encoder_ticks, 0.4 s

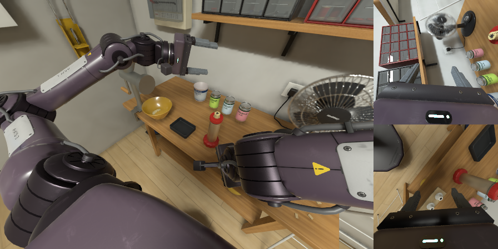R joints 146 1 -118 130 -41 5 -93, 356 46 149, 37 16 -92, 69 61 39, 80. L joints 36 87 -14 117 -28 24 -8, 540 224 413, 64 -75 -17, 6 27 -96, 82. Torso joints 714. Base. Camera 122 46 570, 58 37 -73, 54 -84 0
3709,2061,706,3529,1583,2106,992,80,2458,3043,1892,3381,1728,2316,1951,82,714,0,0,2048

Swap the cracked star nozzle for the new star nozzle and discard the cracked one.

3668,2023,710,3537,1537,1932,1283,80,2797,2850,1731,3317,1308,2230,1544,82,713,0,0,2048
